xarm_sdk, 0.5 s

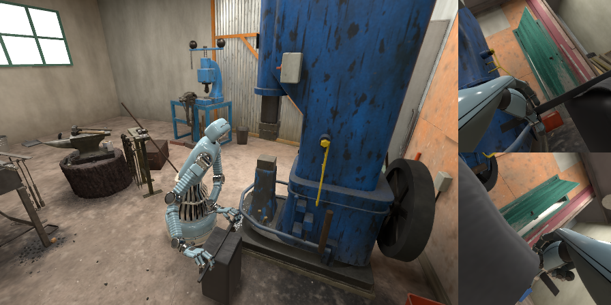R 298 -690 408, 47 -50 -72, 70 -28 65, 48, tips 16 57 128, 26 121 127, 6 121 128, -9 63 72, -21 61 63. L 415 -316 407, 50 -46 -73, -70 28 -65, 47, tips 16 -57 127, 25 -121 127, 6 -121 127, -11 -122 122, -27 -125 106. Camera 502 -1490 1481, -9 91 -40, 99 10 0
right.set_servo_cartesian([297.7, -690.3, 407.5, 137.9, 12.7, 57.2])
right.set_gripper_position(376)
right.move_thumb(16.0, 56.6, 127.9)
right.move_index(25.5, 120.9, 127.2)
right.move_middle(6.4, 120.9, 127.6)
right.move_ring(-9.3, 62.7, 71.5)
right.move_little(-20.7, 60.5, 62.6)
left.set_servo_cartesian([415.3, -315.5, 406.9, -138.3, -10.6, -120.8])
left.set_gripper_position(372)
left.move_thumb(16.2, -57.4, 127.5)
left.move_index(24.8, -121.2, 127.4)
left.move_middle(6.4, -121.1, 127.2)
left.move_ring(-11.2, -122.5, 122.4)
left.move_little(-27.5, -124.6, 105.8)

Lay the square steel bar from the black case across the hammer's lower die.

right.set_servo_cartesian([297.8, -690.3, 407.5, 137.9, 12.8, 57.2])
right.set_gripper_position(299)
right.move_thumb(16.0, 60.6, 126.9)
right.move_index(25.5, 115.9, 127.2)
right.move_middle(6.4, 115.9, 126.6)
right.move_ring(-9.4, 62.7, 71.4)
right.move_little(-20.5, 60.6, 63.1)
left.set_gripper_position(281)
left.move_thumb(16.2, -62.4, 126.5)
left.move_index(24.8, -116.2, 127.4)
left.move_middle(6.4, -116.1, 127.2)
left.move_ring(-11.2, -117.5, 122.4)
left.move_little(-27.5, -118.6, 105.8)
